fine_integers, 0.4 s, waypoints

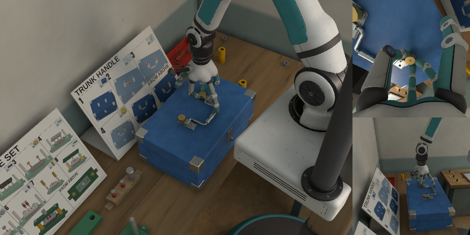R 476 -24 176, 0 0 -100, 0 -100 0, 25, tips 0 -21 145, 89 -29 145, 12 13 145, -9 20 146, -90 -29 145. Base. Camera -197 744 1213, 48 -45 -75, -73 -68 -5
47573,-2416,17561,-31415,-62,69,2459,0,-2132,14535,8886,-2921,14523,1193,1341,14457,-907,1962,14613,-9030,-2908,14463,0,0,0

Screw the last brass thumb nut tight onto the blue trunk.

47412,-2384,18270,-31416,-58,63,2837,0,-2365,14652,9286,-3021,14323,1437,1726,14559,-1158,2135,14617,-9430,-3007,14264,15,4,1
